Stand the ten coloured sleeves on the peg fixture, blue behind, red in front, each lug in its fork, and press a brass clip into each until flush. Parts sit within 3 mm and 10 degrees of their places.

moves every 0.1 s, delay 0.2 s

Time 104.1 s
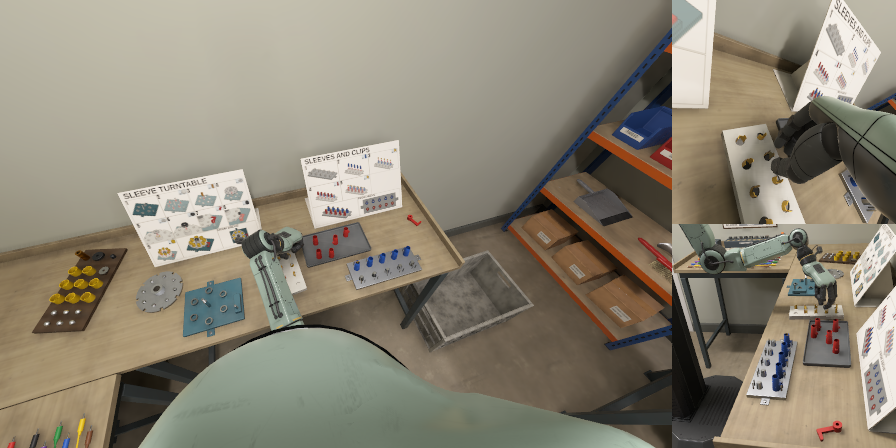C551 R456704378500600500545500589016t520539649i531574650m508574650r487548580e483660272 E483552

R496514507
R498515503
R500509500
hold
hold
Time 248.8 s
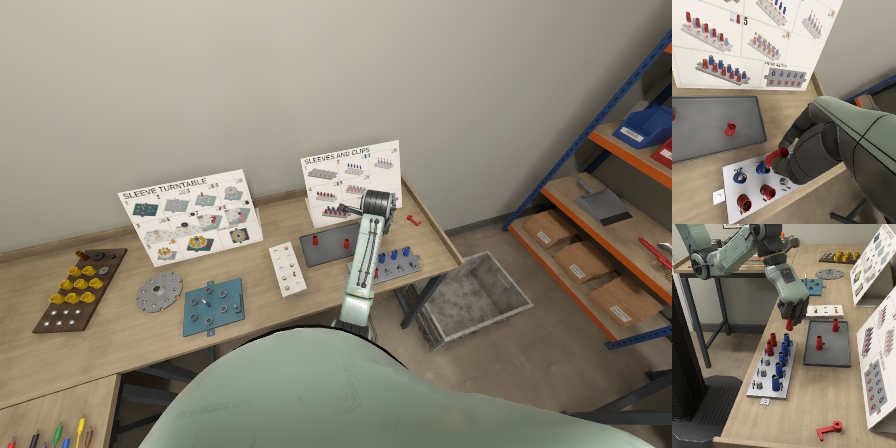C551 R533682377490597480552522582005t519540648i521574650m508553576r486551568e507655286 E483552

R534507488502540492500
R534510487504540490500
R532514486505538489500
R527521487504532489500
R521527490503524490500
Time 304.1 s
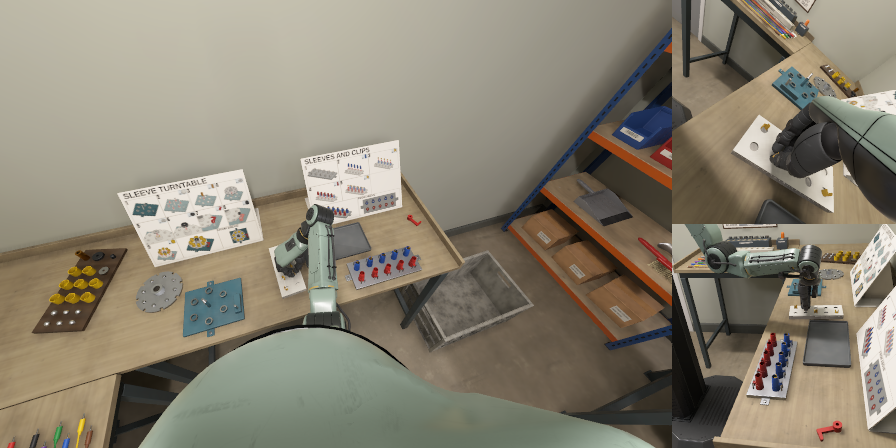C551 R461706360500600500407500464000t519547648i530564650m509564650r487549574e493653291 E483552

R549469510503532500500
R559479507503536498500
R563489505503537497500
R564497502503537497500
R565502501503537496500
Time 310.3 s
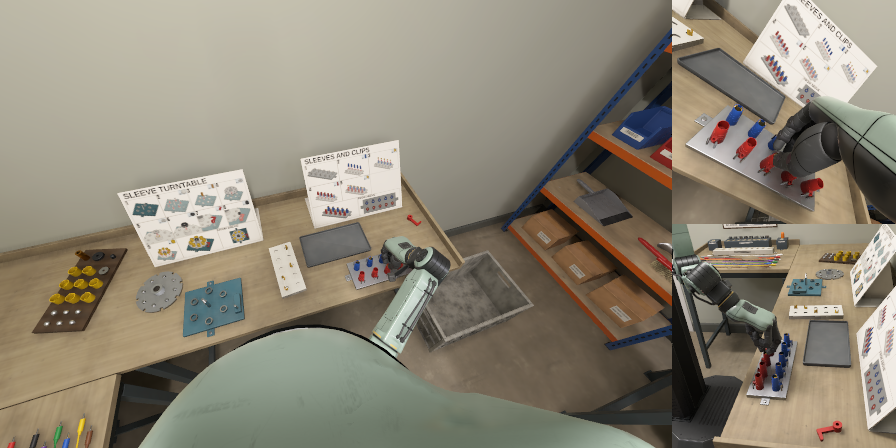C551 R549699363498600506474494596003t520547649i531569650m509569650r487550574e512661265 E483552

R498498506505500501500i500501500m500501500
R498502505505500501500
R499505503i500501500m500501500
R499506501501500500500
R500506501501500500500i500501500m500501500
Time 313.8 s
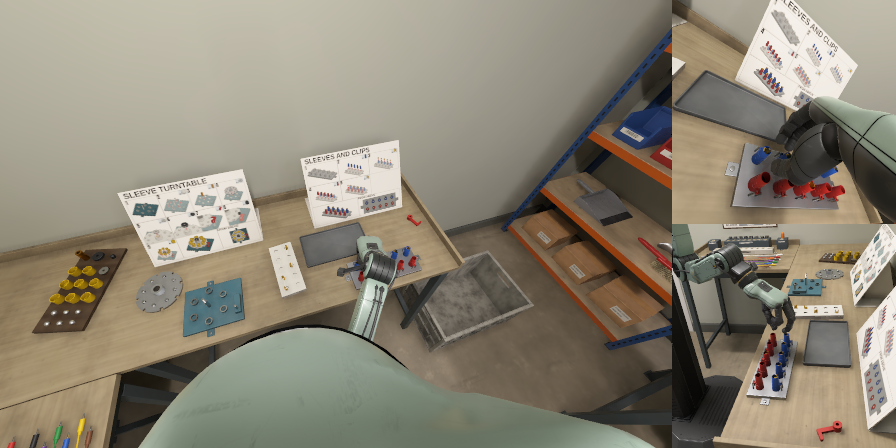C551 R524695363501599510503490599029t520535649i531583650m509582650r487548579e498665250 E483552

Rt500489500i500511500m500511500
Rt500488500i500511500m500511500
Rt500488500i500511500m500511500
Rt500488500i500511500m500511500
Rt500494500i500505500m500505500
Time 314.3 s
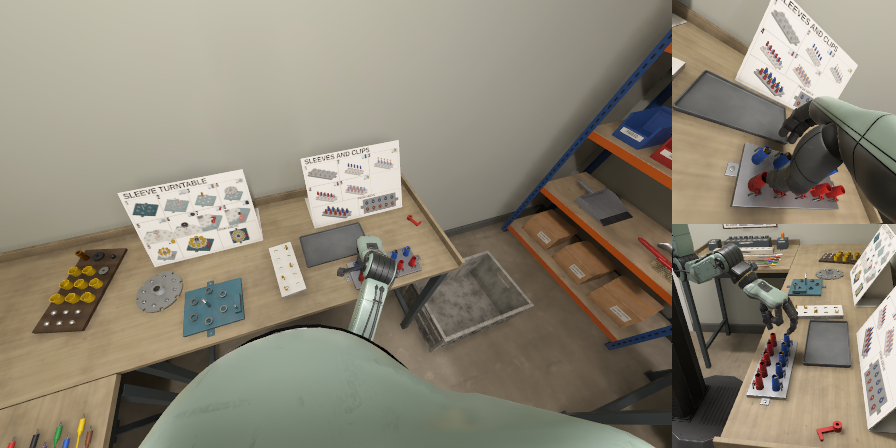C551 R524695363501599510503490599064t519518649i531601650m508600650r487548579e498665250 E483552

R494500500498501500500t500510500i500492500m500493500
R484499501495503501500i500487500m500488500
R471498501493507502500t500511500i500488500m500488500
R459497500491510502500t500508500i500490500m500490500
R453495500490513501500t500508500i500490500m500490500
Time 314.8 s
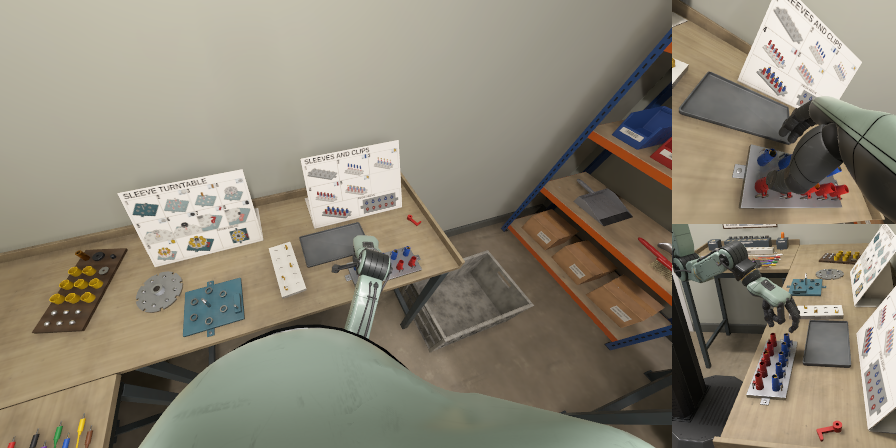C551 R519695363500600505507495600059t519520649i531598650m508598650r487548579e498664251 E483552

R451495499491516501500t500508500i500489500m500490500
R451496497493517500500t500509500i500489500m500489500
R452496496495517500500t500510500i500490500m500489500
R452496495498518499500t500504500i500493500m500494500
R451497494499520499500t500504500i500495500m500495500
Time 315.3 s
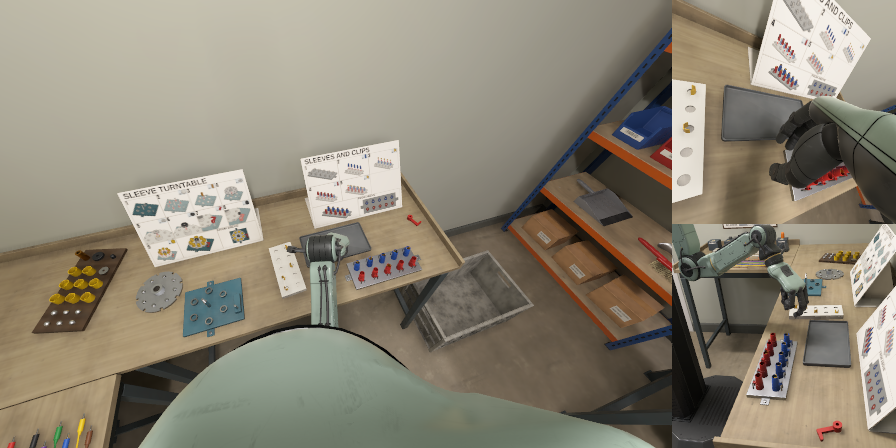C551 R493693362498600491535509593031t519532649i531582650m508581650r487548579e496664257 E483552

R451499492501520499500t500501500i500499500m500498500
R450501490503520498500t500503499i500499500m500498499r500500499
R451505489504519498500i500497500m500498500r500500501
R455516488505517498500t500503499i500498499m500498499r500500499
R462525488504513499500i500499500m500499500r500500498
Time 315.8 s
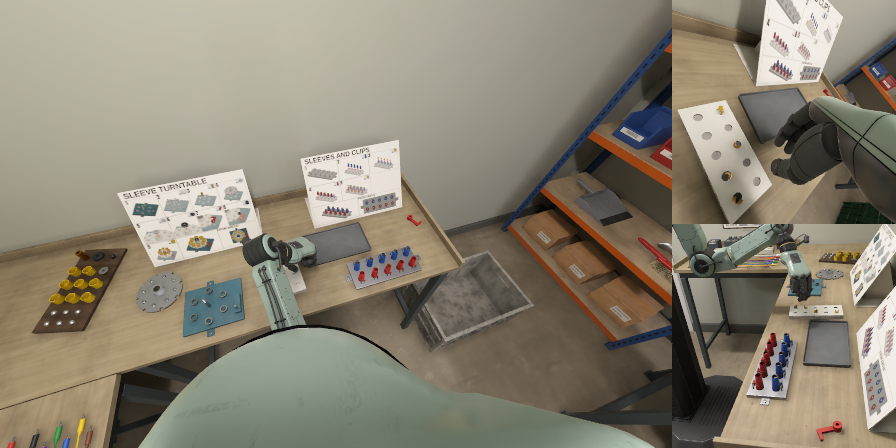C551 R466692357499600495568505574019t520538649i531576650m508575650r487548579e488663263 E483552

R477526492502508500500t500499500i500499500r500500501
R491521497t499500500m500499500r500500499
R498512499500500501500t499500500
Rt500501500r500501497
Rt500499500r500500502
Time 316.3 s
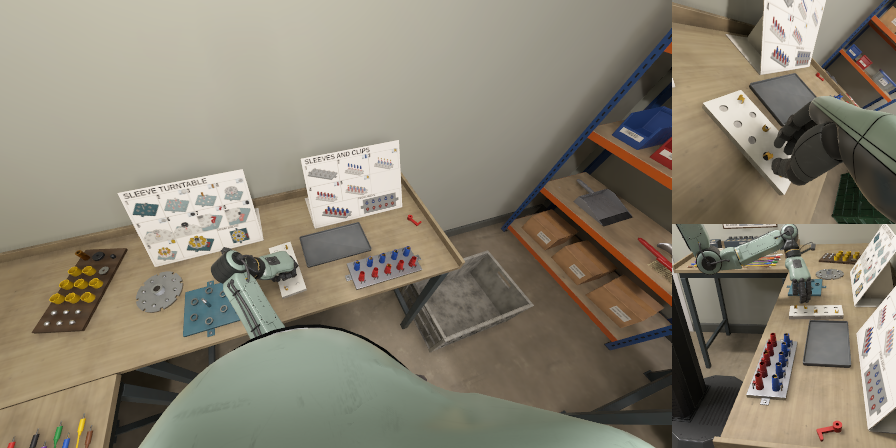C551 R453704353501600500579500561015t519539648i531573650m508573649r487548579e482662264 E483552

Rt500500501m500501500
R500501501
R499506506500498500500
R499512509500497500500
R499515506
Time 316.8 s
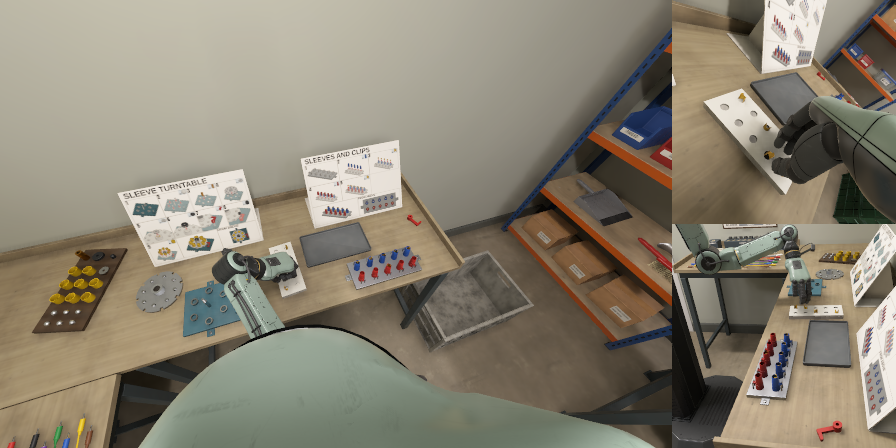C551 R452704354500600500579500562015t519539649i531573650m508573649r487548580e482662263 E483552

R499513502
R500507500
hold
hold
hold
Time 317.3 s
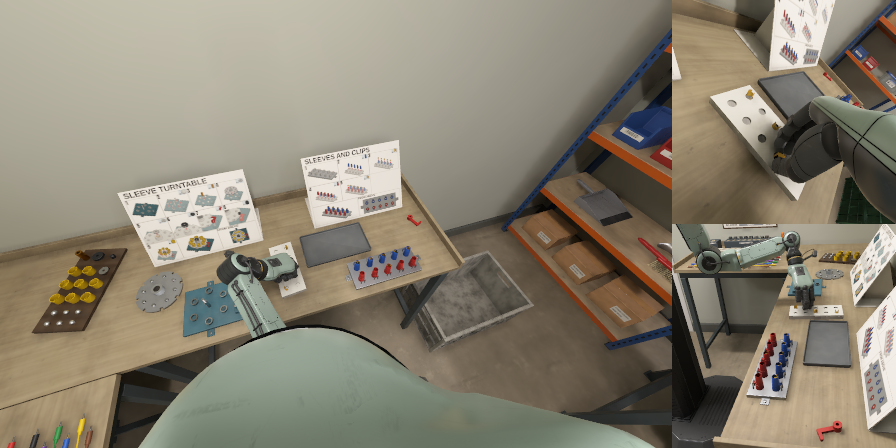C551 R452710356500600500577500563015t519539649i531573650m508573649r487548580e482662264 E483552

Rt500503499i500498500m500499500
Rt500506499i500495500m500496500
Rt500506500
Ri500495500m500496500
Rt500503500i500495500m500496500
Rt500505500i500495500m500496500
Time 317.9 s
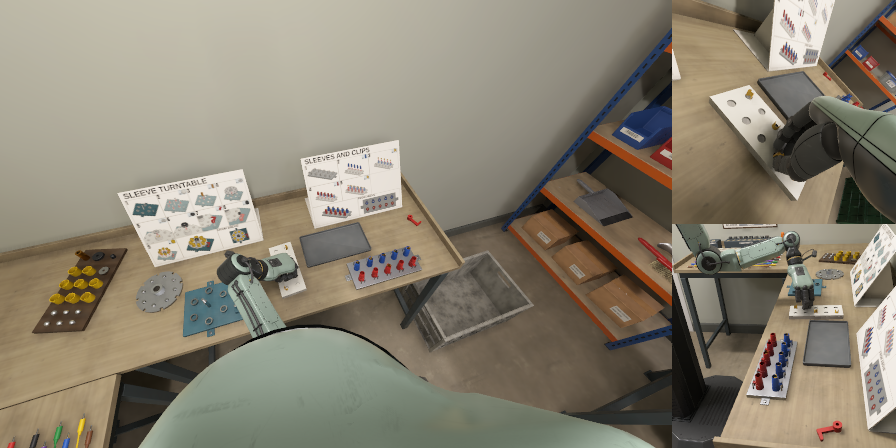C551 R452710356500600500577500563006t519544649i531569650m508570649r487548580e482662264 E483552

Rt500505500i500495500m500496500
Rm500496500
Rt500501499i499498499m500501500
Rt501504498i499498499m500500499r500500498
Rt501505498r500500496
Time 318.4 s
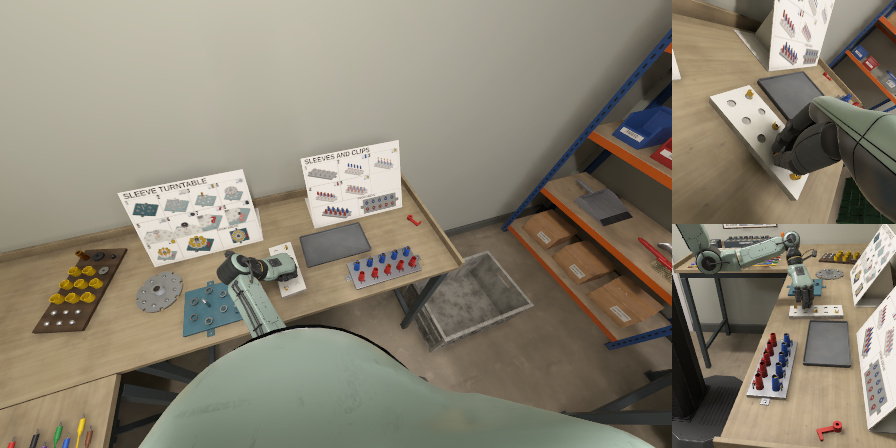C551 R452710356500600500577500563000t519548649i532564651m508565650r487548580e482662264 E483552

Ri499497499m500498499
Ri499496499r500500497
Rr500501497
hold
hold
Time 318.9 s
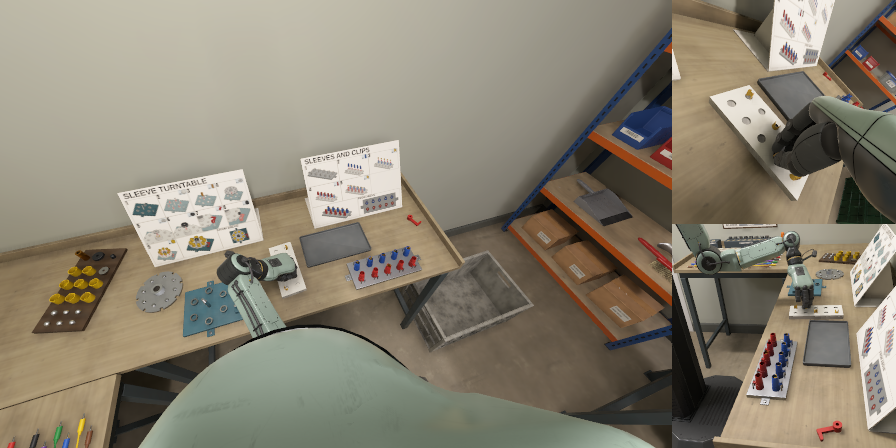C551 R452710356500600500577500563000t519549648i531563650m508565649r487548575e482662264 E483552

R500490500
R501479500
R506466502500498500500
R514458505499496501500
R528459506496489501500
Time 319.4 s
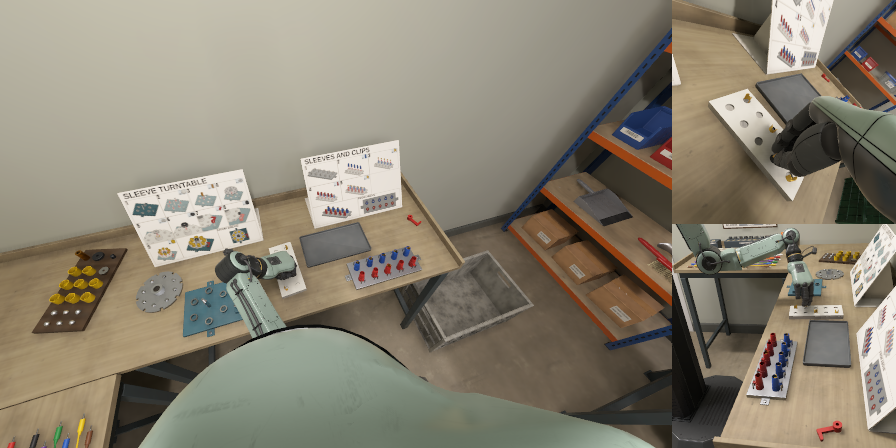C551 R452706356500600500577500563000t519548648i531563650m508565649r487549574e481662264 E483552

R540465507494481501500
R546477505494477501500
R547488503496475499500
R546496501498474498500
R545500499500474497500
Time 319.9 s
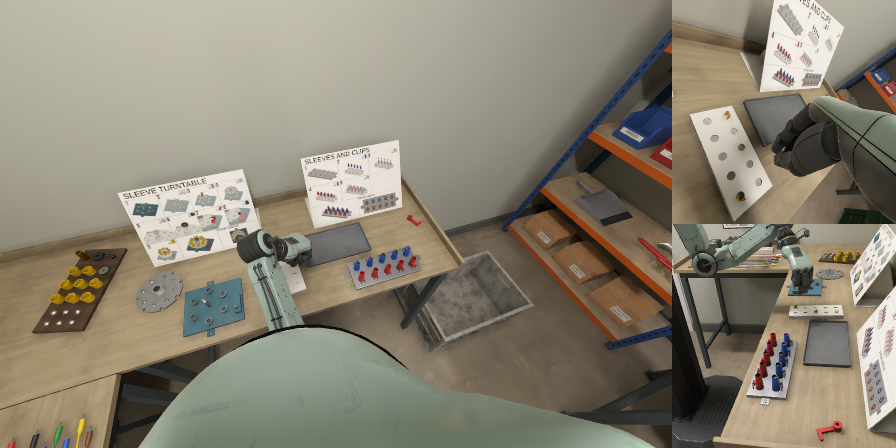C551 R469686359498600493558507581000t519548648i531563650m508565649r487549574e487662264 E483552

R545503498501475495500
R544504497502476494500
R543506496504477492500
R542508495506478491500
R541509494506479490500
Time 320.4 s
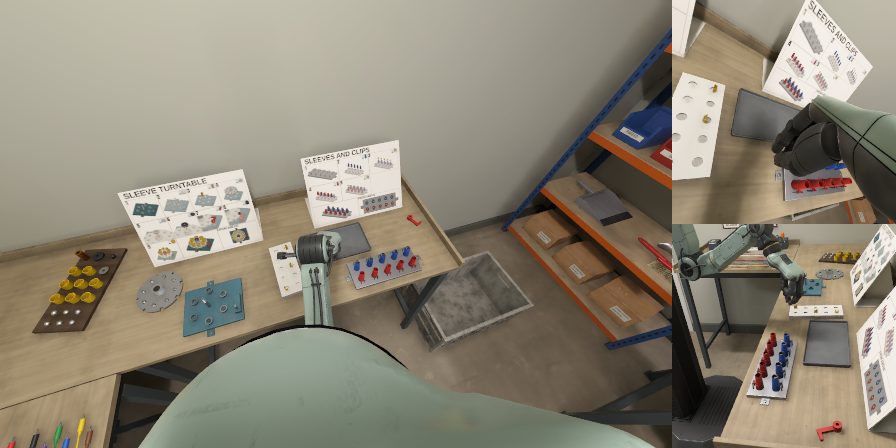C551 R494686358509599493513506599000t519548648i531563650m508565649r487549574e495664254 E483552

R540511493507481488500
R539515493507482486500
R529517495506487488500
R516518497504494493500
R506513498501498497500
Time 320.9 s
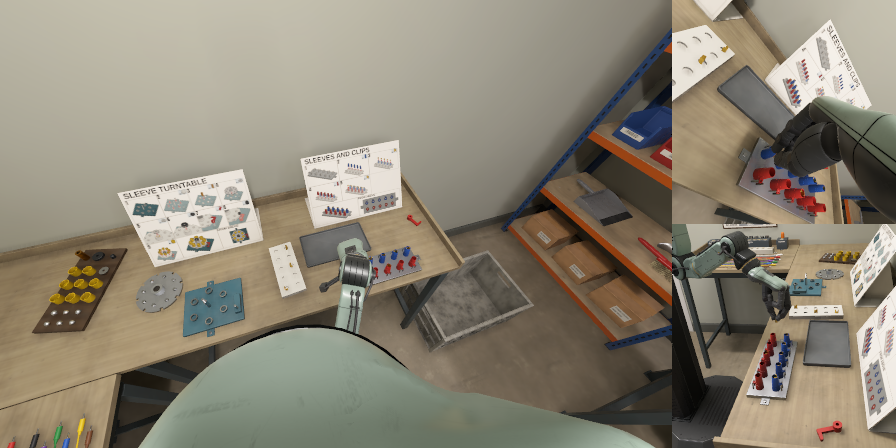C551 R519693356530595513472495596000t519548648i531563650m508565649r487549574e495665240 E483552

R501505500
hold
hold
R499500499500498499500
R499500499499497499500
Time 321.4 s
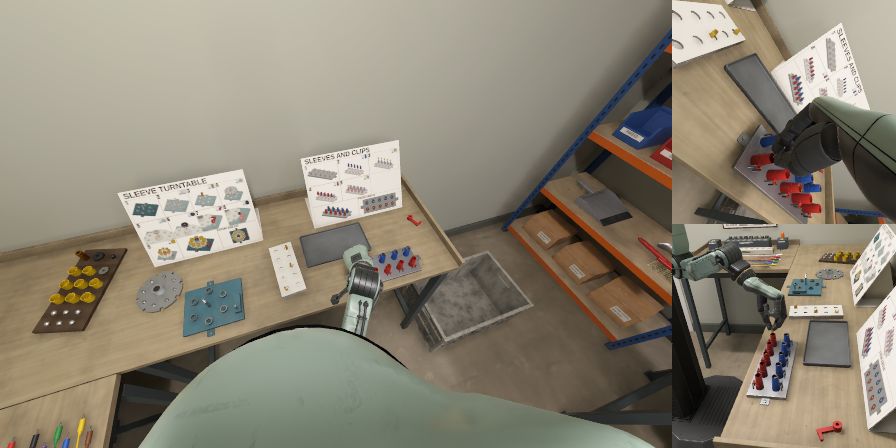C551 R522697355533593516469495595000t519548648i531563650m508565649r487549574e495665238 E483552

R499502499499498500500m500499500
R500505500t501503499
R500505500
R500504500i499498499r500500501
R498502500
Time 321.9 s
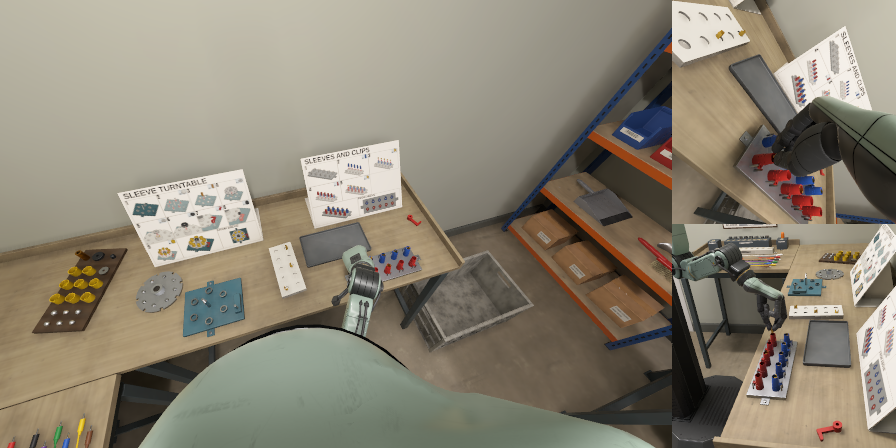C551 R522698355533593516466496594000t519548648i531563650m508565649r487549574e495665238 E483552

R497501500500500501500t501503500
R500499501498500507500
R504499502495500514500
R506499503494500517500
R507500503495500517500i500497499
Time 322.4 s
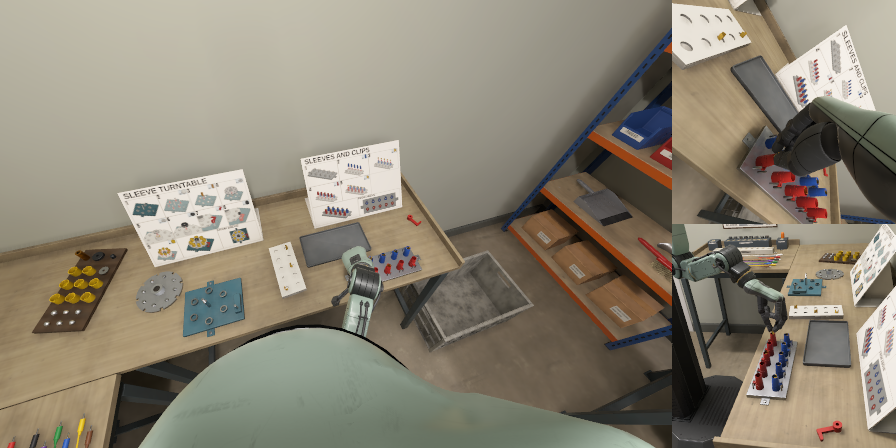C551 R521699355529594515466495594000t519548649i531563650m508565649r487549574e495665240 E483552

R506501502496500514500
R505501501496500510500
R504501500497500507500
R503501500498500505500
hold
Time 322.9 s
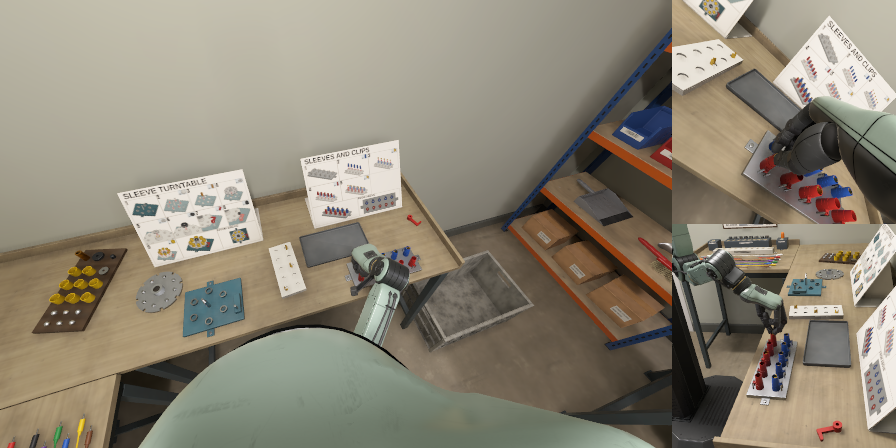C551 R523700356502600507467494594000t519548649i531563650m508565649r487549575e499664250 E483552

hold
hold
Rt500501500i500501500m500501500
Rt500501500
Rt500501500
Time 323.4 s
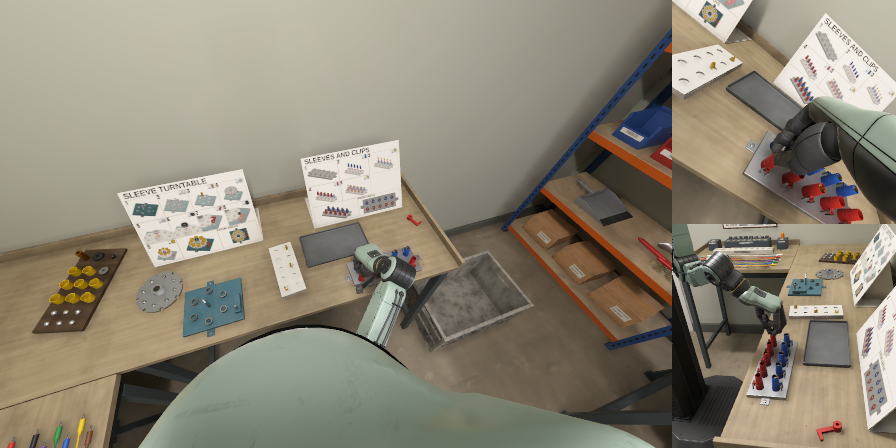C551 R524700356498600505467495594000t519548649i531563650m508565649r487549575e500664252 E483552

Rt500500499i500501500m500501500
hold
Ri500501500
Ri500501500m500501500
Rt500500501
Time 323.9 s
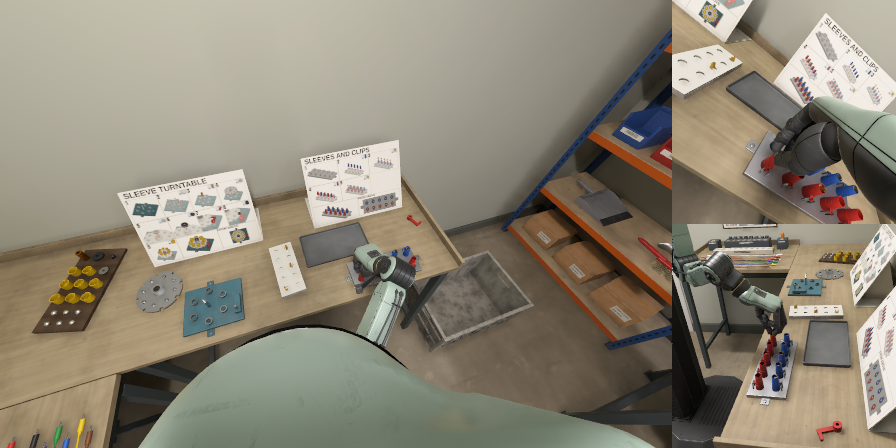C551 R523700356498600505467495594000t519548649i532565650m508567650r487549575e500664252 E483552

Ri500501500
Rm500501500
Ri500501500
hold
Ri500501500m500501500
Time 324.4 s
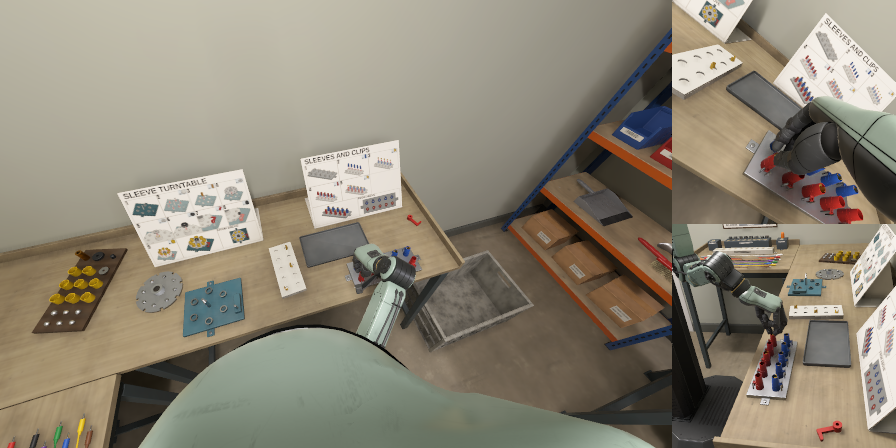C551 R523700356498600505467495594000t519548649i532567650m508568650r487549575e500664252 E483552

hold
Ri500501500
Rm500501500
Ri500501500
R500500499
R500499499i500501500m500501500
R500497500
R500493501501500500500i500501500
R500491502502500501500m500501500
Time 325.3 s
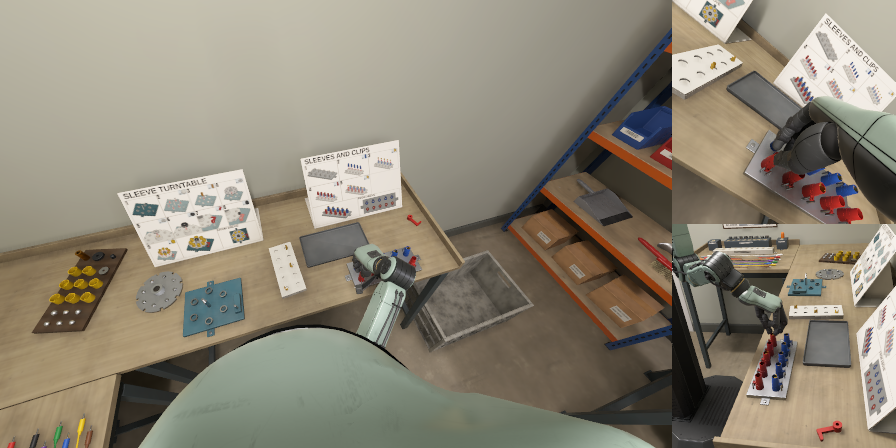C551 R523700355498600505467495594003t519548649i532569650m508570650r487549575e500664252 E483552

R499493504504500501500i500501500
R499497506505500501500
R499502505504500501500i500501500m500501500
R499505503503500501500
R500506502i500501500
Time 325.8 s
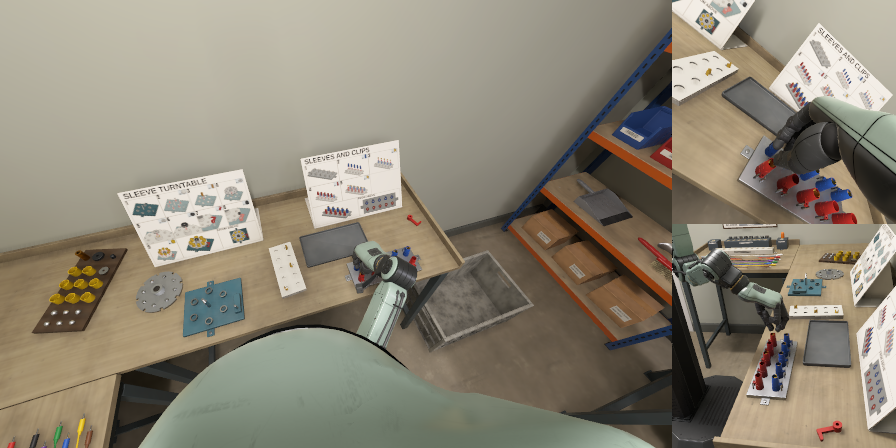C551 R523697357496599510467489594004t519548649i532570650m508572650r487549575e500664252 E483552

R500506500m500501500
R500505500i500501500
R500503500
Ri500501500m500501500
hold
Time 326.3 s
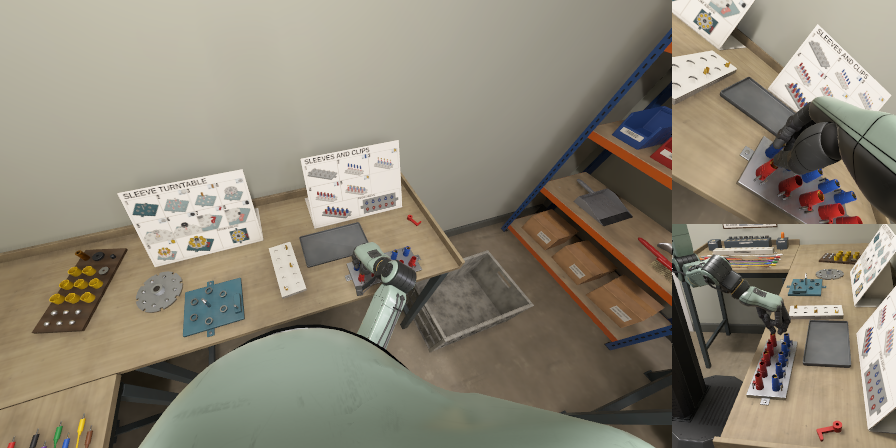C551 R523700358495599513468486594005t519548649i532571650m508573650r487549575e500664251 E483552

Ri500501500
Rm500501500
Ri500501500
hold
Ri500501500m500501500
R498494501500499500500
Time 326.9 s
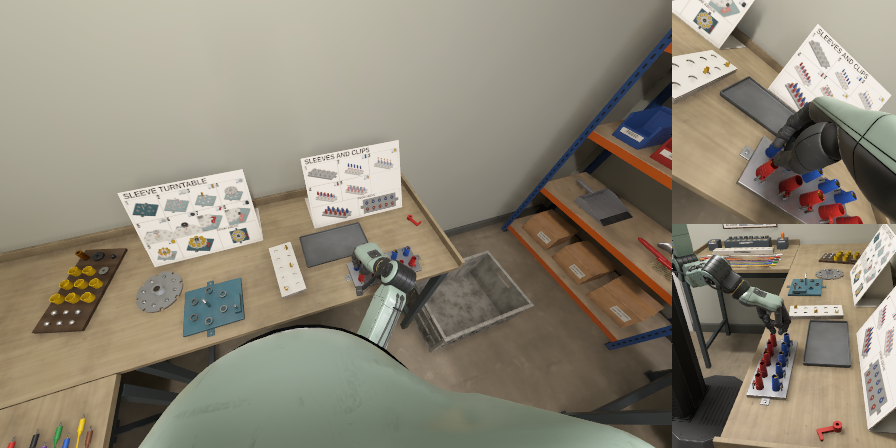C551 R523700358496599513467486594006t519549649i532573650m508574650r487549575e500664251 E483552

R495487501500496500500i500501500m500501500
R487486504499488499500
R477491506498481499500i500501500
R472496507498477499500
R472500507498477499500i500501500
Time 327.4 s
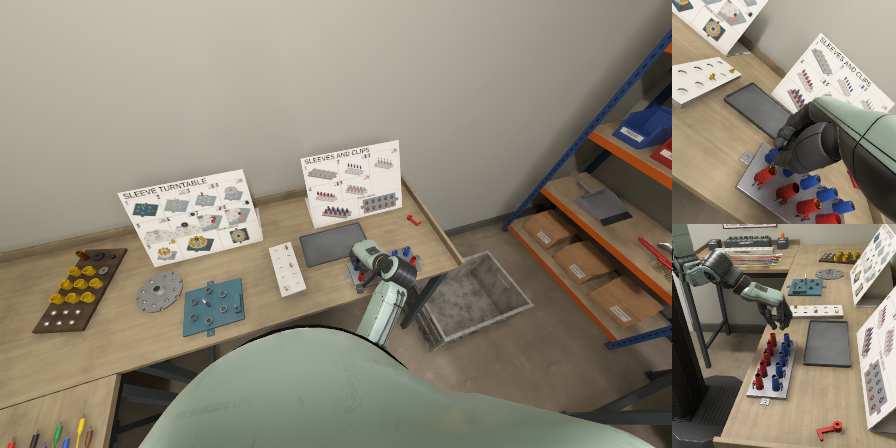C551 R520695359495599512459487590007t519548649i532574650m508576650r487549575e501664253 E483552

R477501505499482500500
R484501503500488501500i500501500
R492501501500494501500
hold
hold
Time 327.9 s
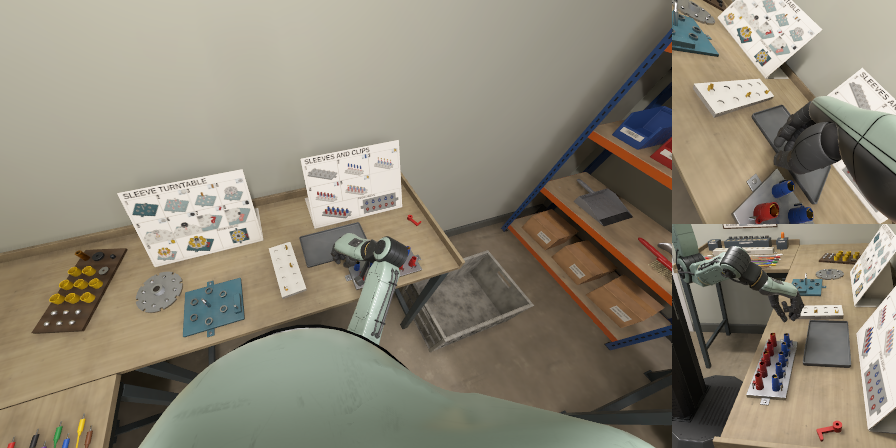C551 R507695362493599508430490571008t519548649i532575650m508576650r487549575e504663262 E483552

hold
Rt500498500i499499500r500499502
Rt500495500r500499504
Rt500492499i499502500m500504500
Rt501490499i500506499m500507500r500500503
Rt501489500i500509500m500510500
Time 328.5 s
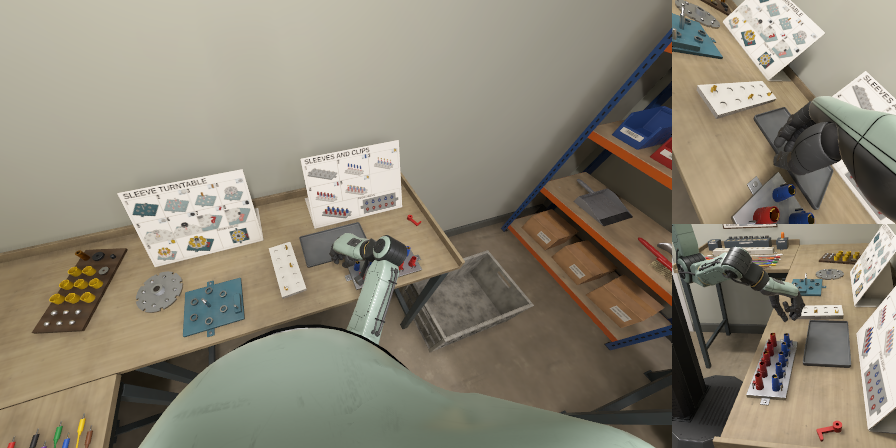C551 R507695362493599507429490570010t519546649i531575650m508576650r487548576e504663263 E483552

Rt500489500i500511500m500511500
R500499500500499500500t500489500i500511500m500511500
Rt500489500i500511500m500511500
R500500500t500489500i500511500m500511500
Rt500489500i500511500m500511500
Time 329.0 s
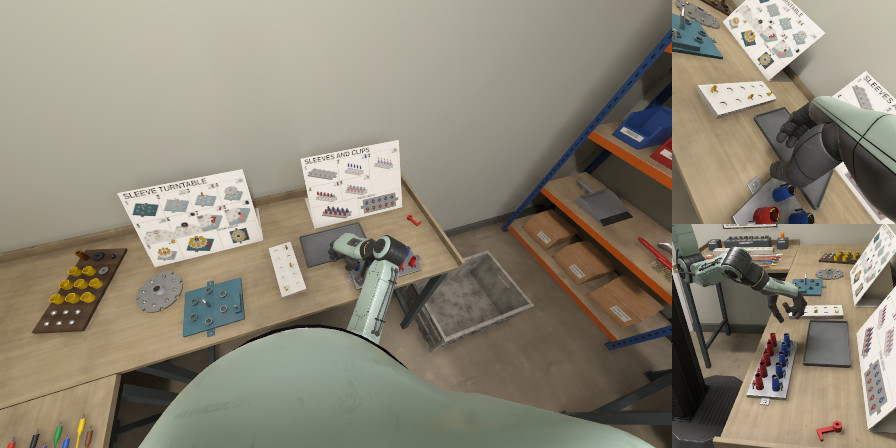C551 R507695362493599507429490569039t519531649i531587650m508590650r487548579e504663263 E483552

Rt500488500i500511500m500511500
Rt500488500i500511500m500511500
R499500500t500505500i500498500m500498500
R494500502499496500500t500512500i500491500m500490500
R487499505499490499500i500489500m500488500
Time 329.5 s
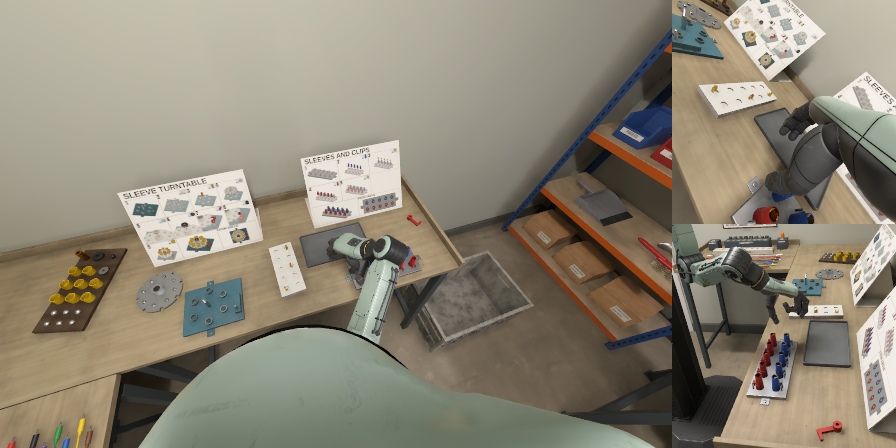C551 R507695362493599507429490569074t519513649i531605650m509607650r487548579e504663263 E483552

R478498510499483499500t500510500i500491500m500490500
R469498512499476499500t500509500i500491500m500491500
R460497514500470498500t500508500i500489500m500489500
R453497516500465498500t500509500i500489500m500489500
R449497516500463499500t500503500i500489500m500489500
